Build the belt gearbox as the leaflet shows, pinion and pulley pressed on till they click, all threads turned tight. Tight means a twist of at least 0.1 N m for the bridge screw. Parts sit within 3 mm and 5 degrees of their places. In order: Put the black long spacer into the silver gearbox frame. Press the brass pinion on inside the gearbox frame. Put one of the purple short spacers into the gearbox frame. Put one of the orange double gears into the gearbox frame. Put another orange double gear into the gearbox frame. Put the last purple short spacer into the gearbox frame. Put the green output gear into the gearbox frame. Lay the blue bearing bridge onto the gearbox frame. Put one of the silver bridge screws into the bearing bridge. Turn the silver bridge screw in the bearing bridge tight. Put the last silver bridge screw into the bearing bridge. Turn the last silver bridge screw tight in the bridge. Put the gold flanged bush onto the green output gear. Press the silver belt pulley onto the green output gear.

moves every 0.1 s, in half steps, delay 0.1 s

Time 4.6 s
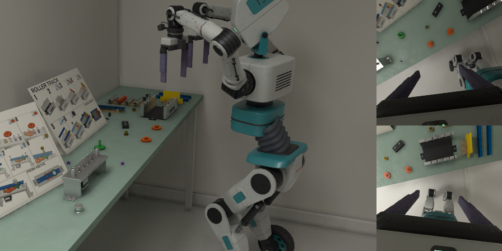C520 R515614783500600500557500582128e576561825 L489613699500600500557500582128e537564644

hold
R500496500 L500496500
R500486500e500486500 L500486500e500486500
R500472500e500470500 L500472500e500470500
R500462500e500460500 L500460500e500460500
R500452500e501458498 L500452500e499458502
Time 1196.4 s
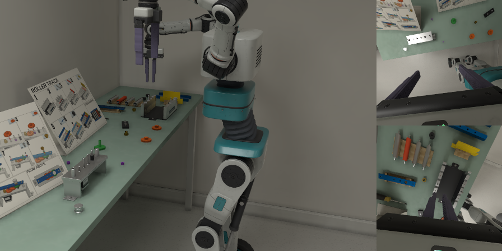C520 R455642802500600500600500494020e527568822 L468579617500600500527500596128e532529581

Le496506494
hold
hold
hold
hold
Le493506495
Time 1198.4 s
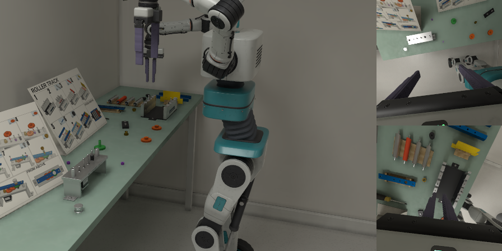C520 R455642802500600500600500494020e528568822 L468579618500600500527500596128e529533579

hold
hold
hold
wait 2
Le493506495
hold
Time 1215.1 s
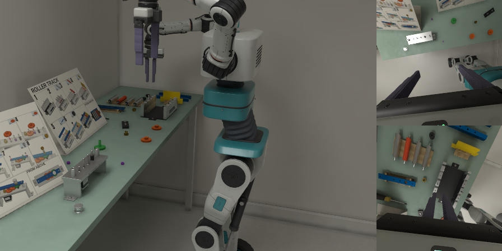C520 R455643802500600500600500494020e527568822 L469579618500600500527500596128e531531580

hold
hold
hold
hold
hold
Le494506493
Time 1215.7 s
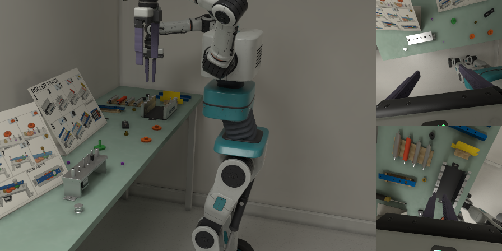C520 R455642802500600500600500494020e528568822 L468579618500600500527500596128e532529581

hold
hold
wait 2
Le495506496
hold
Le494508493
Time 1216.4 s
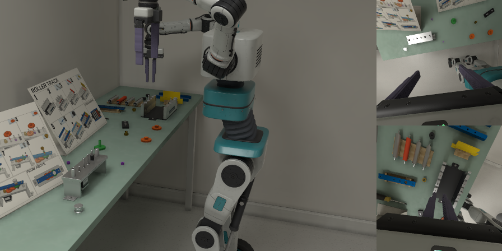C520 R455643802500600500600500494020e527568822 L469579618500600500527500596128e531531580

hold
hold
hold
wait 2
Le493506495
hold
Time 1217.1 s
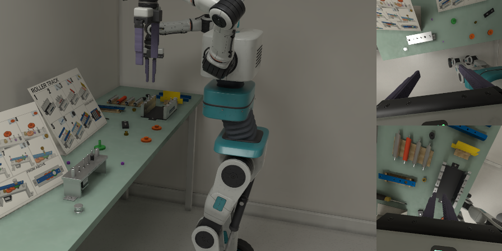C520 R455642802500600500600500494020e528568822 L469579618500600500527500596128e530532579

hold
hold
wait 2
Le494508493
hold
hold
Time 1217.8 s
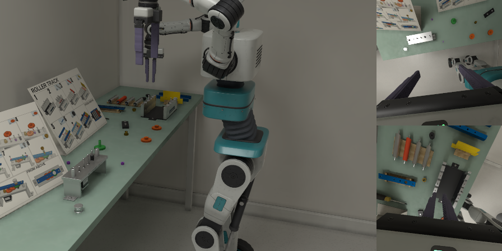C520 R455642802500600500600500494020e528568822 L469578618500600500527500596128e529533578

hold
hold
hold
Le495506496
hold
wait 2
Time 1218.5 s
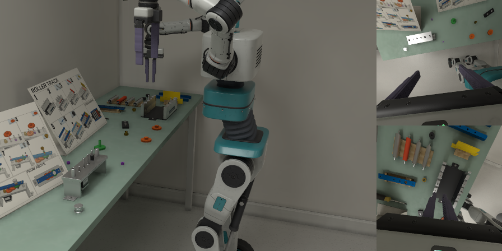C520 R455642802500600500600500494020e528568822 L468579618500600500527500596128e528534577

hold
Le513484511
Le525470525
Le523474524
hold
hold
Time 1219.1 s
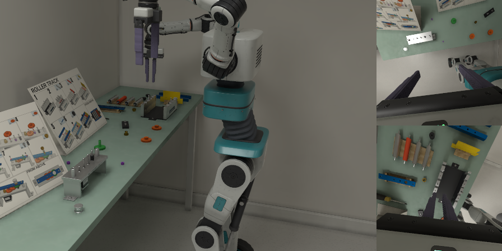C520 R455643802500600500600500494020e527568822 L469579618500600500527500596128e532530581

hold
hold
hold
Le494506493
hold
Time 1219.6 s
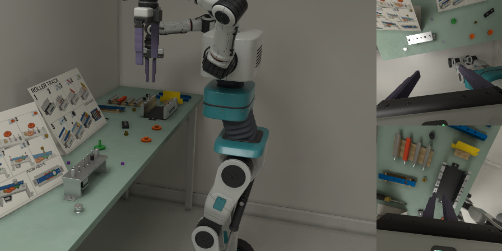C520 R455642802500600500600500494020e528568822 L468578618500600500527500596128e532529581

hold
hold
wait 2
Le494508493
hold
hold
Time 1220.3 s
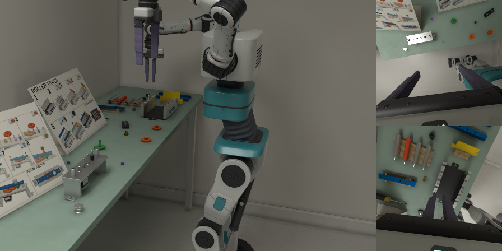C520 R455642802500600500600500494020e527568822 L469579618500600500527500596128e531531580

hold
hold
Le495506496
hold
Le494506493
hold
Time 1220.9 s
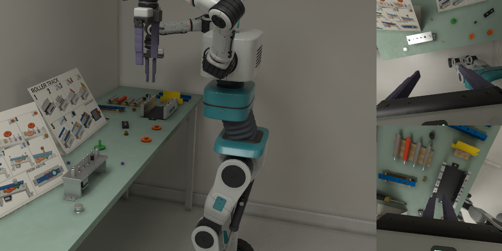C520 R455642802500600500600500494020e528569822 L468579618500600500527500596128e530532579

hold
hold
hold
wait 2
Le493508495
hold
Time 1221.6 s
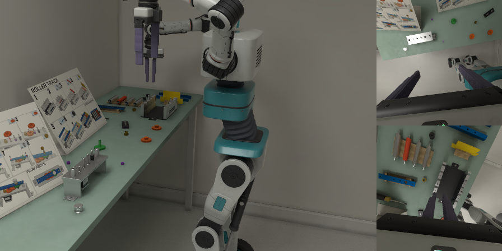C520 R455642802500600500600500494020e527568822 L469579618500600500527500596128e529533579

hold
hold
hold
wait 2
Le493506495
hold
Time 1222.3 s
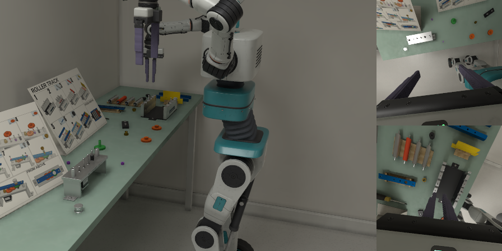C520 R455642802500600500600500494020e528568822 L469579618500600500527500596128e528534578

hold
hold
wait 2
Le513484511
Le525470525
Le525472525
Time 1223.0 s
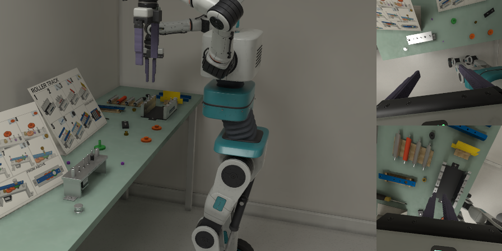C520 R455642802500600500600500494020e527568822 L468579617500600500527500596128e529533578

hold
hold
hold
hold
hold
Le494506493
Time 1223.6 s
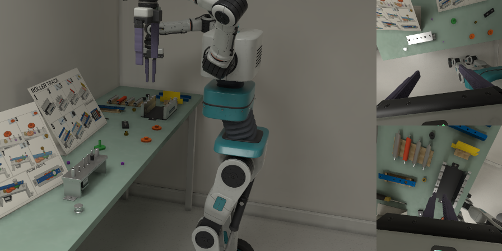C520 R455642802500600500600500494020e527568822 L468579617500600500527500596128e532529581

hold
hold
hold
hold
hold
Le494508493
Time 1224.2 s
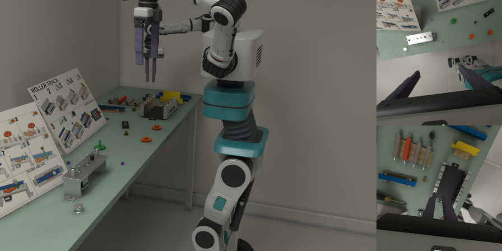C520 R455642802500600500600500494020e527568822 L468579618500600500527500596128e531530580

hold
hold
hold
hold
Le495506496
hold
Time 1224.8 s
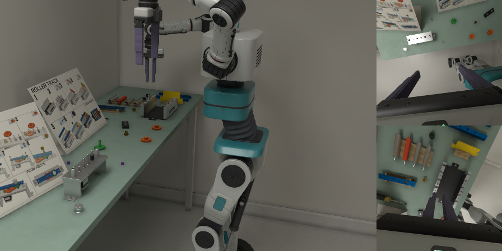C520 R455642802500600500600500494020e527568822 L469579618500600500527500596128e530531580

Le494506493
hold
hold
hold
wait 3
Le493508495
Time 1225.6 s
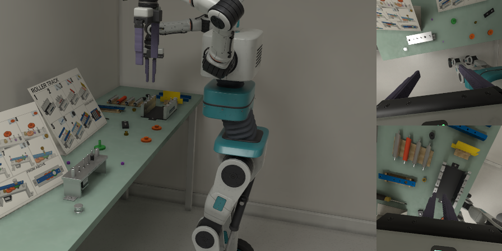C520 R455642802500600500600500494020e527568822 L468579618500600500527500596128e529532578

hold
hold
hold
hold
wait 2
Le493506495
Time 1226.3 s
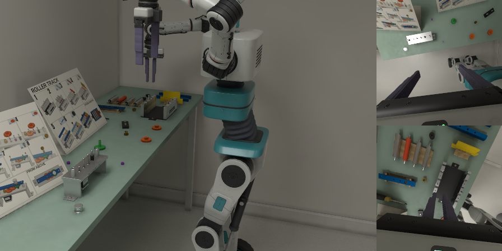C520 R455642802500600500600500494020e528568822 L469579618500600500527500596128e528534578

hold
hold
hold
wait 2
Le513486511
Le525472525
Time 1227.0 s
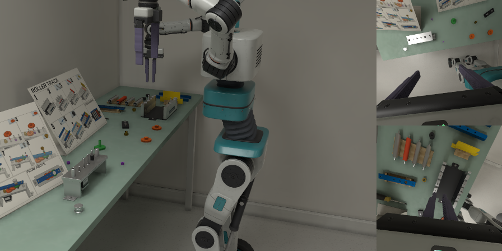C520 R455642802500600500600500494020e527568822 L468579618500600500527500596128e528534577

Le525472525
hold
hold
hold
hold
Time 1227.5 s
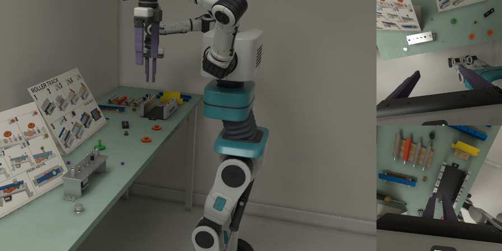C520 R455642802500600500600500494020e528568822 L469579617500600500527500596128e532529581

hold
Le494506493
hold
hold
hold
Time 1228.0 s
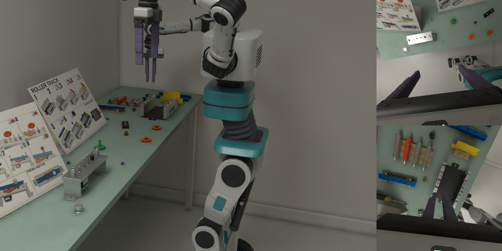C520 R455642802500600500600500494020e527568822 L468579618500600500527500596128e531530580

hold
hold
Le495506496
hold
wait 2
Le495504496
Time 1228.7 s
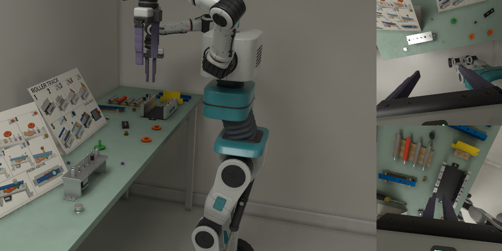C520 R455642802500600500600500494020e528568822 L469579618500600500527500596128e531531580

hold
Le494508493
hold
hold
hold
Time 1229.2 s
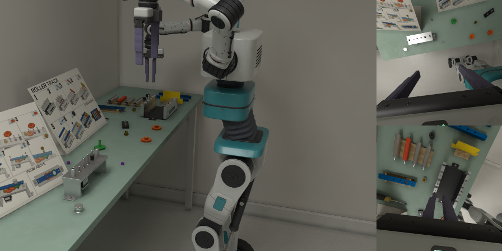C520 R455642802500600500600500494020e527568822 L468579618500600500527500596128e529532579

hold
Le493506495
hold
hold
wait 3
Le493508495
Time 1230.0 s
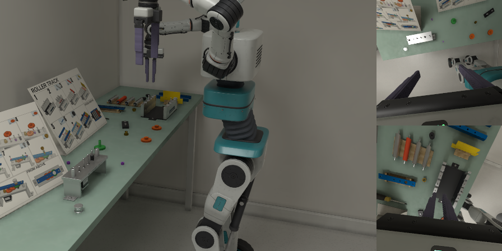C520 R455642802500600500600500494020e528568822 L469579618500600500527500596128e529533578

hold
hold
hold
hold
Le505494504
Le516480515
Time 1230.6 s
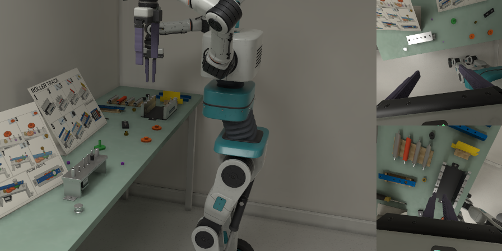C520 R455642802500600500600500494020e528568822 L468579618500600500527500596128e528534577

Le525470525
Le522476521
hold
hold
hold
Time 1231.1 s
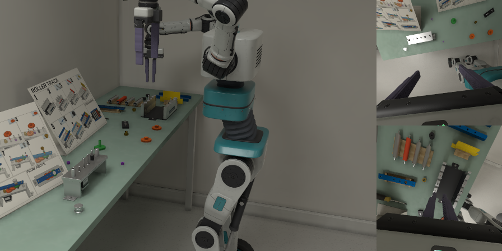C520 R455642802500600500600500494020e527568822 L469579618500600500527500596128e532529582

hold
Le496506494
hold
hold
hold
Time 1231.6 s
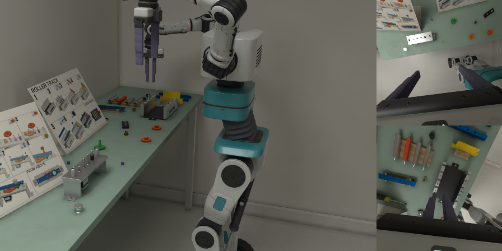C520 R455642802500600500600500494020e527568822 L468579618500600500527500596128e532530581

hold
Le495506496
hold
Le492508493
hold
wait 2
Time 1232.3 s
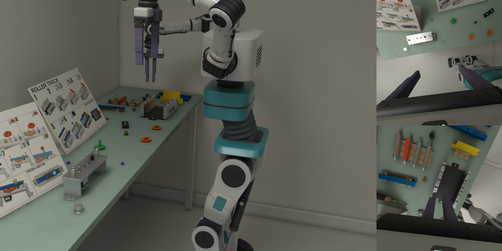C520 R455642802500600500600500494020e528568822 L469579618500600500527500596128e530532579

hold
hold
Le494508493
hold
hold
hold
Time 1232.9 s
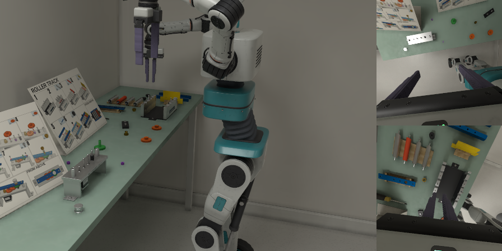C520 R455642802500600500600500494020e528568822 L468579618500600500527500596128e529533579

hold
hold
Le494506493
hold
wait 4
Le495506496
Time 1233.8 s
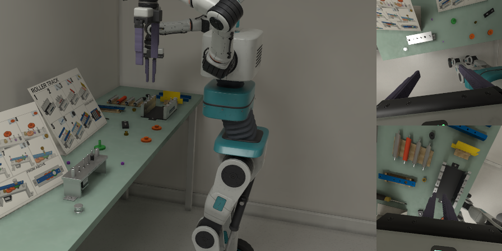C520 R455642802500600500600500494020e527568822 L469579618500600500527500596128e529533578

hold
hold
hold
hold
Le508490507
Le520476521
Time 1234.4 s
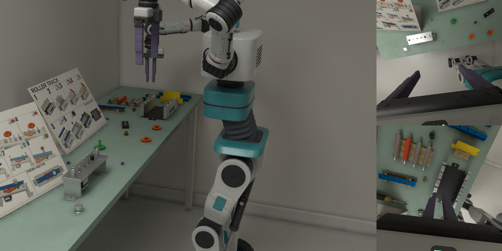C520 R455642802500600500600500494020e527568822 L468579618500600500527500596128e528534577

Le525472525
hold
hold
hold
hold
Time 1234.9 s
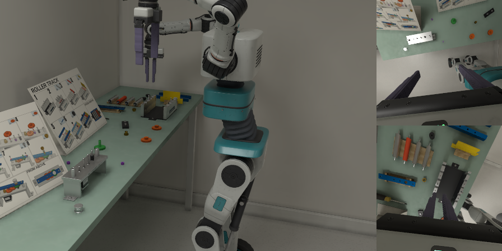C520 R455642802500600500600500494020e528568822 L468579617500600500527500596128e532530581

hold
hold
Le496506494
hold
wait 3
Le493506495
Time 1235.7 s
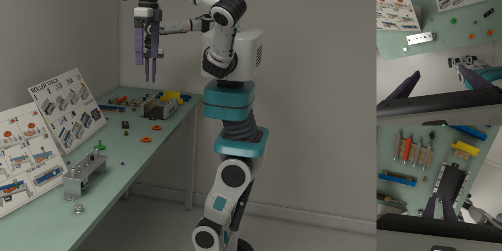C520 R455642802500600500600500494020e527568822 L469579618500600500527500596128e531530580

hold
hold
hold
hold
Le495506496
hold
